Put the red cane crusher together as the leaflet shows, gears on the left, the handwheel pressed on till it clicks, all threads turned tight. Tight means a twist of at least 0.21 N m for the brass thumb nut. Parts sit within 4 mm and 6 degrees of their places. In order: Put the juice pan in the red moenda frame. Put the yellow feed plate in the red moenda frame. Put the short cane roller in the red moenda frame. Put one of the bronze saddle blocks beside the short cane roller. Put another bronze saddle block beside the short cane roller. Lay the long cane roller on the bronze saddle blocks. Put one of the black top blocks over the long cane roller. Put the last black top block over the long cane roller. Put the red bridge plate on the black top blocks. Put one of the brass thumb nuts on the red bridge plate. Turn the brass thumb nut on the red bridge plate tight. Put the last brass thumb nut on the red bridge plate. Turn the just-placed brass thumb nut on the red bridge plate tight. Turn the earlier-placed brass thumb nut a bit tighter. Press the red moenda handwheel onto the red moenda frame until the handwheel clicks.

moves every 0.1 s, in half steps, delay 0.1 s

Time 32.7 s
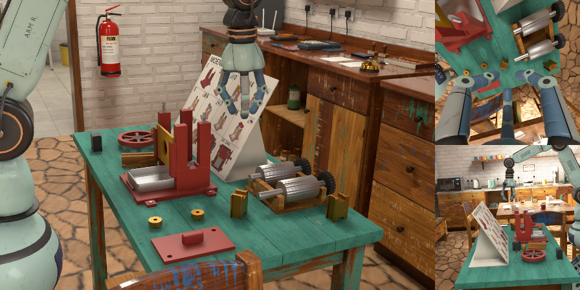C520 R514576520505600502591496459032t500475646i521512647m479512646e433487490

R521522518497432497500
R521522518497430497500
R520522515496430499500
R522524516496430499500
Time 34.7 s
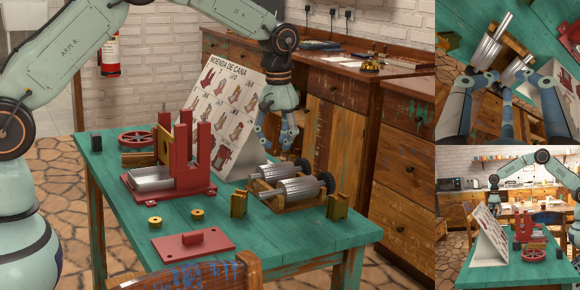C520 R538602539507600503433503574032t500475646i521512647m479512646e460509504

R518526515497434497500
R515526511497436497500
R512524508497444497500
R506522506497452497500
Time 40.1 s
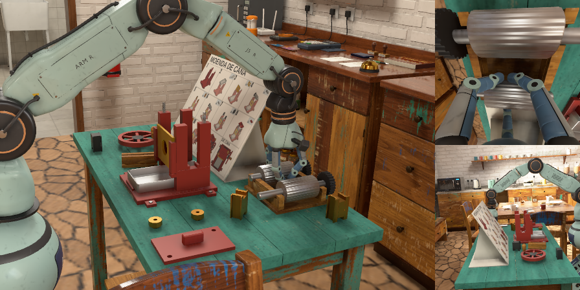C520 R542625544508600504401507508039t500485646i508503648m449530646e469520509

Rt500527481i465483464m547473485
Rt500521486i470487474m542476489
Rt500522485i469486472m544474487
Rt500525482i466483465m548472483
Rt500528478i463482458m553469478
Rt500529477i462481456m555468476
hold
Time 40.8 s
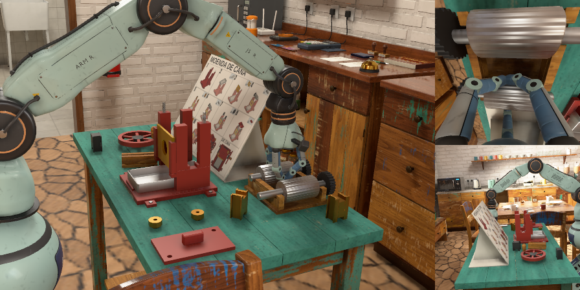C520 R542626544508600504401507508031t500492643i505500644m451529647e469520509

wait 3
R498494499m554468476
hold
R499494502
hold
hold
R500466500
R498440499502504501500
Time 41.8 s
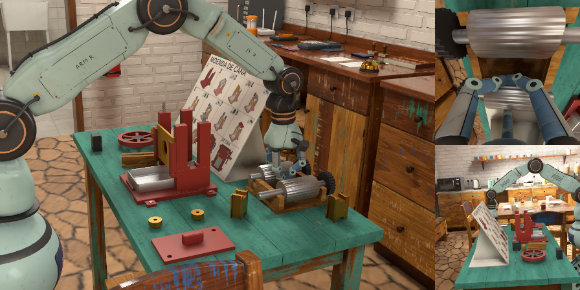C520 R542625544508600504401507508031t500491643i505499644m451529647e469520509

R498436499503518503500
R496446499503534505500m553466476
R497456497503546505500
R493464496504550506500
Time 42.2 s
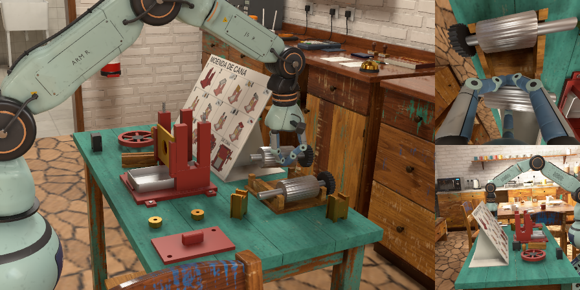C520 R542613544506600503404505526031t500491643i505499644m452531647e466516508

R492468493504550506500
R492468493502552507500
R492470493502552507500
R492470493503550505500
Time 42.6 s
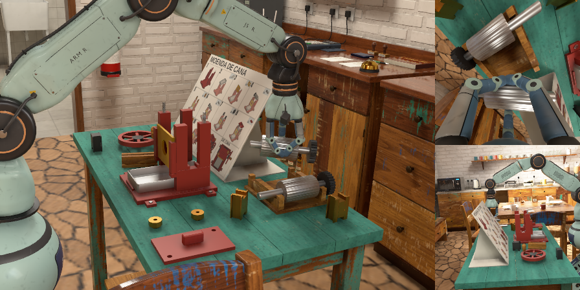C520 R540608543503600502421501561031t500491643i505499644m452530647e465514507

R490470492503550505500
R490470492501550504500
R488470492501550504500
R488470492501550504500
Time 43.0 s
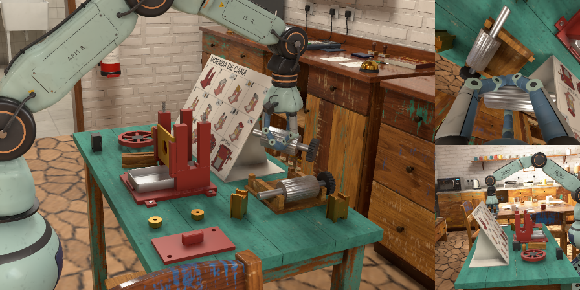C520 R538602541500600502454498589031t500491643i505499644m452530647e463511505

R488470492501550504500
R490470492499550504500
R488472492499550504500
R488472492499552504500
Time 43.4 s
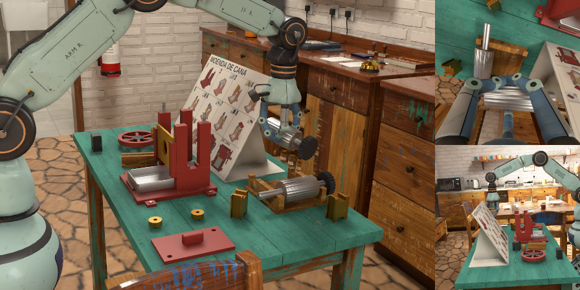C520 R536597539497600501487499599031t500491643i505499644m452530647e462510504

R488470492499550504500
R488470492497550503500
R488470492497550503500
R488472492497550503500
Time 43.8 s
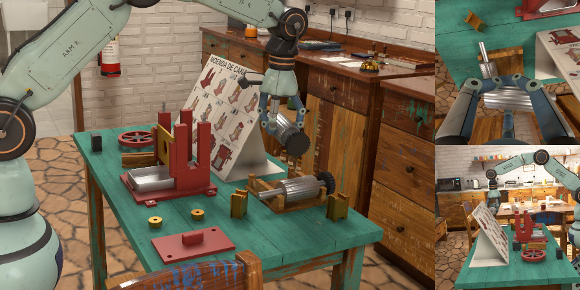C520 R532591537493600500530502595031t500491643i505499644m452530647e459507503

R488472492495550503500
R486472491495550503500
R485472493495550503500
R485472495495550503500
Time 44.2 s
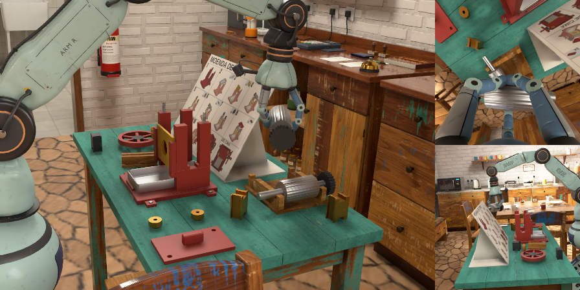C520 R529586535490599500564507576031t500491643i505499644m452530647e458505502

R484472497493550502500
R482474498492550504500
R481474500493550502500
R480476502491550501500
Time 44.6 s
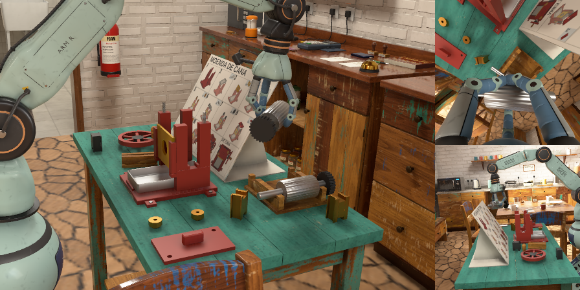C520 R526582535487599499588512546031t500491643i505499644m452530647e456503501

R480476504491550503500
R480476504491550503500
R481478506491550503500
R480482508491546503500
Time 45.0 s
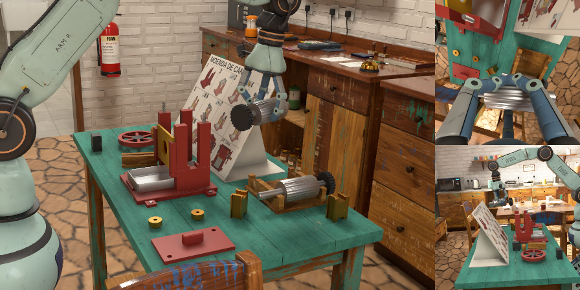C520 R521578536483599498598517509031t500491643i505499644m452531647e454501501

R488488504494528500500
R496492501496508499500
hold
hold
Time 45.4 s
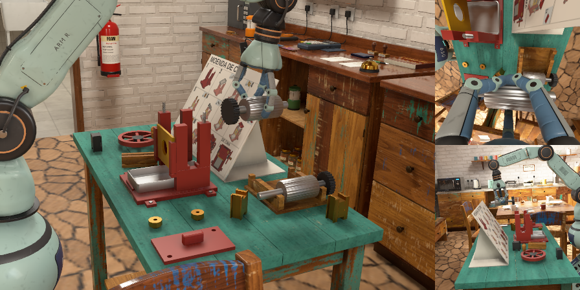C520 R520577537483598498598517496031t500491643i505499644m452531647e453501501

hold
hold
R499496497
hold
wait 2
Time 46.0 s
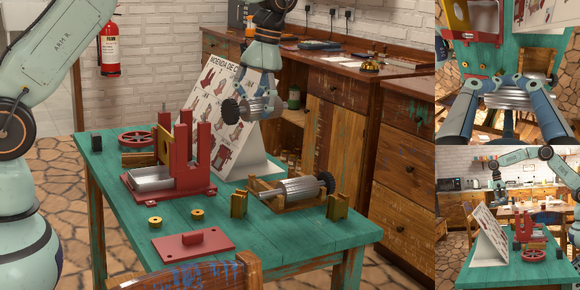C520 R520577536482598498598517496031t500491643i505499644m452531647e453501501

R490492505494522500500
R482488511489544501500
R477486513487550502500
R476486515487550502500
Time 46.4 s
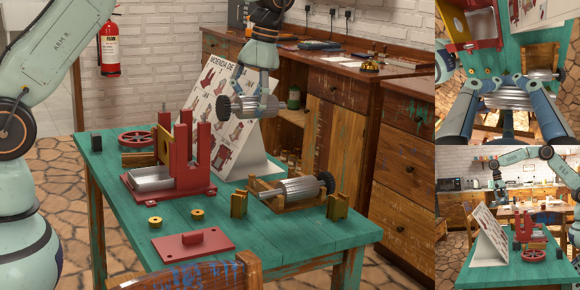C520 R517576538481598497595517475031t500491643i505499644m453531647e452500502

R478488516489550502500
R478490514489550502500
R478490516486550504500
R479490518486548504500
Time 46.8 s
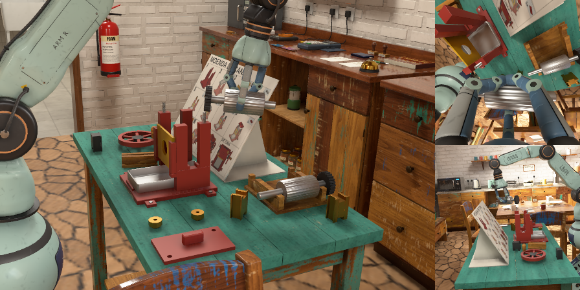C520 R512575541478597496578515440031t500491643i505499644m453531647e450499503

R479490518486550504500
R480492516484550503500
R478492516484548503500
R480492516485548501500
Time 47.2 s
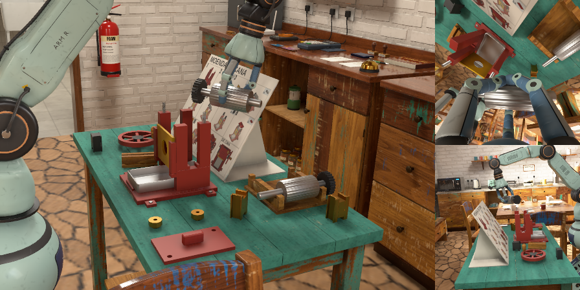C520 R507574545474596495550509414031t500491643i505499644m453531647e450500504

R480492516485550501500
R478492516484548503500
R478492516484548505500
R475492517484546503500
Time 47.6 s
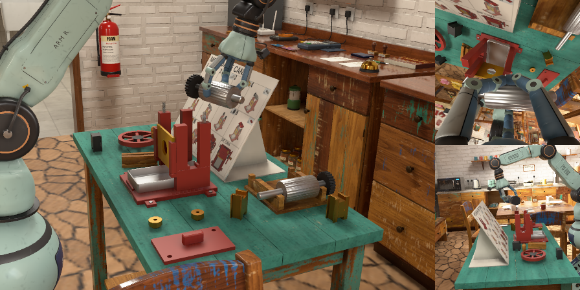C520 R502573549471595494510497401031t500491643i505499644m453531647e448499506

R457494528489534502500
R439496538493520502500
R433504535497510503500
R439516524
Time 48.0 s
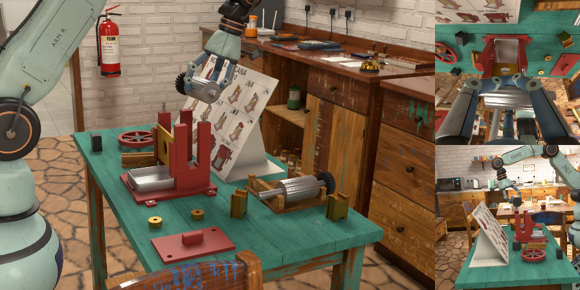C520 R490574556469595494492491401031t500491643i505499644m453531647e443496507

R456524512
R470528507
R484526503
R493522502
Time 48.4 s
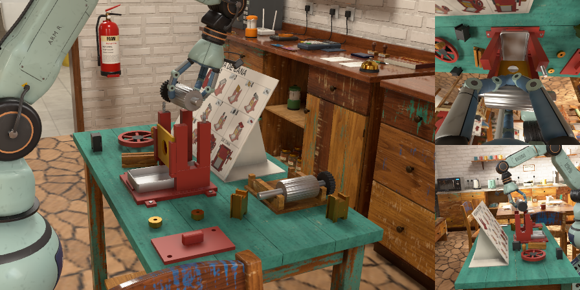C520 R483581559469595494492491401031t500491643i505499644m453531647e441495507

R498510499
hold
hold
hold
hold
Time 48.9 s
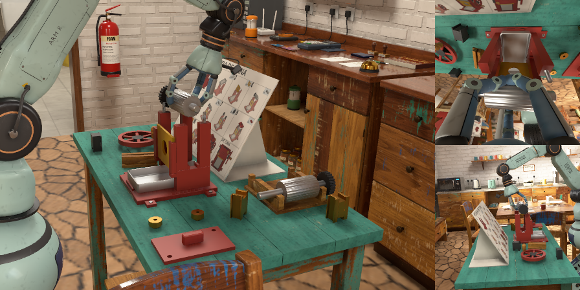C520 R483583559468595495492492401031t500491643i505499644m453531647e441495507

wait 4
R501506496500510500500
R503518492500518500500
R504530495499512502500
R503538499499504502500
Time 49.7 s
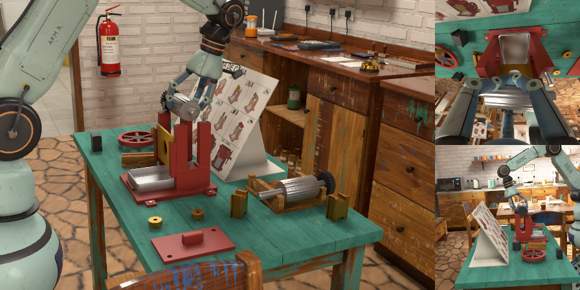C520 R483588558468595497484492402031t500491643i505499644m453531647e442496507

R500546500
R498550499
R500554500
R501554498
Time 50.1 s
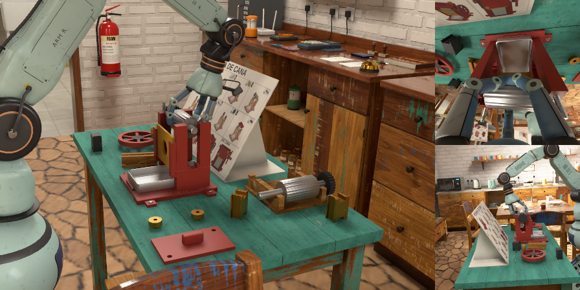C520 R483600558468595497483491402031t500491643i505499644m453531647e445499510

R503548499
R500544500
R500538500
R500530500
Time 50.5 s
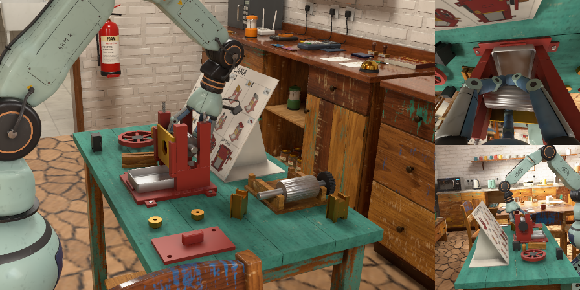C520 R483610558468595497483491402031t500491643i505499644m453531647e448502512

R501524498
R499518497
R500512500
R500508500
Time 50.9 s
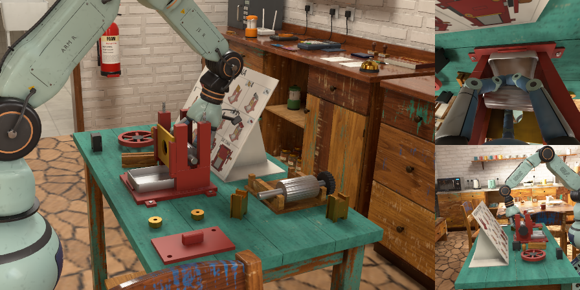C520 R483617558468595497483492402031t500491643i505499644m453531647e450505514

R500504500
R500502500
R500500500
hold
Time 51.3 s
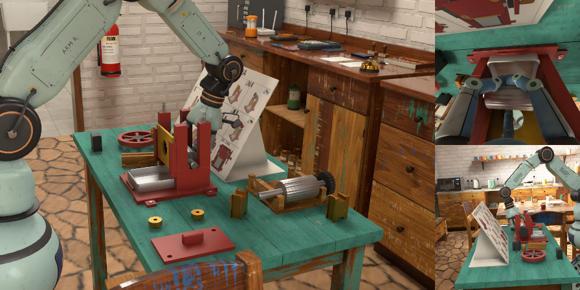C520 R483619558468595497483492402031t500491643i505499644m453531647e451505514

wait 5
R500502500500500500500t500494502i488497491m509493501
Rt500486504i510510502m487507500
Ri511510502m485509499
R500496500i509513501m484510497
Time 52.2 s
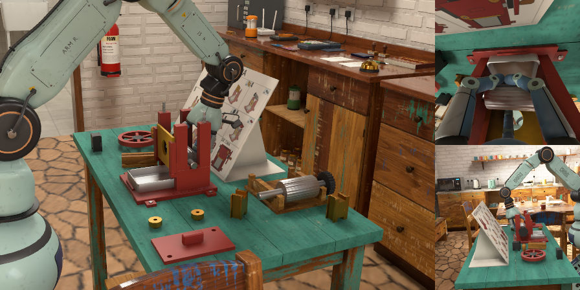C520 R483619558468595497483492402049t500480646i511505645m445536647e451506515

R498500499i512512501m497502498
Ri508506501m501500498
Ri505501502m506497499
Ri500498501m509496499
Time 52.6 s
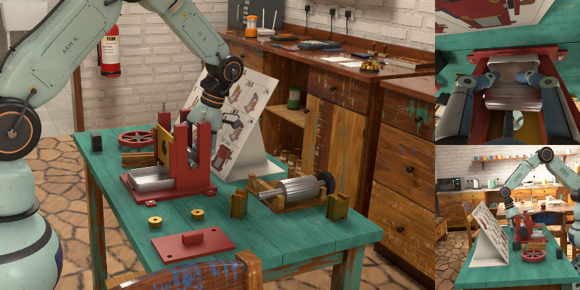C520 R483619558468595497483492402058t500478647i521514646m446535646e451506515

Rm506496501
Rm499498501
Rm494499502
Ri500499500m491499501
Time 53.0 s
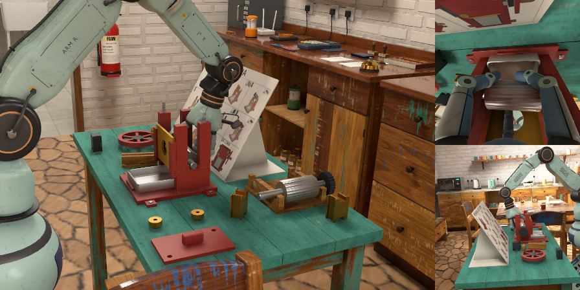C520 R483619558468595497483492402055t500478647i520512647m448532647e451506515

Rm496500500
Rm500500499
R502484501m503500499
R504456501m502500500
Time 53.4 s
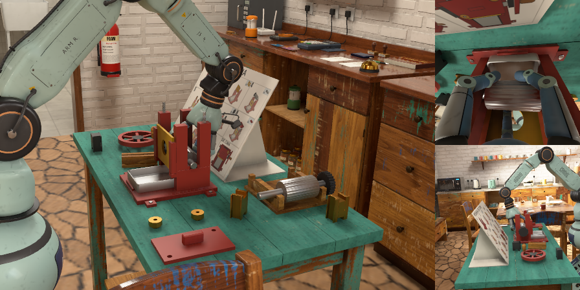C520 R483618558468595497483492402056t500478647i520511646m445532647e451505514

R504428501
R504408501
R504396501m499500500
R502390501
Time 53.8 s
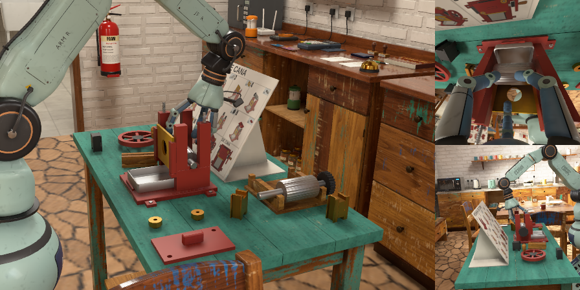C520 R484598558469595498483492402056t500477647i520511646m446532647e445499509

R515404486501496498500
R542434463504488495500
R565470444504482493500
R579500434504480493500
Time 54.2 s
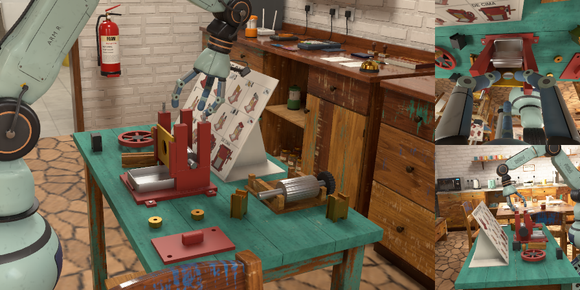C520 R492583551473596498491495401056t500477647i520511646m445532647e443495504

R584520431505480491500
R586526434505480491500
R587528436505480491500
R592530440504480489500
